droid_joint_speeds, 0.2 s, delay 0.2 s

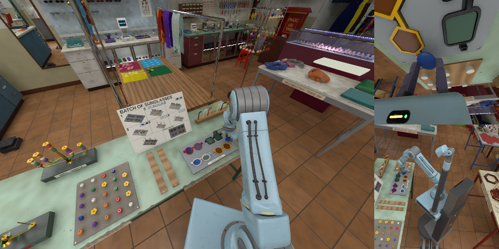R joints -21 48 -15 100 1 33 40, 604 77 47, 11 -10 -99, 72 69 1, 35. Torso joints 551. Base. Head 15 46. Camera 18 205 713, 67 18 -72, 26 -97 0

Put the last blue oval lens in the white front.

[-0.59, -0.17, -0.08, 0.57, 0.21, -0.37, 0.46, 0.56, 0.000, 0.000, 0.000, 0.00, 0.00, 0.00]
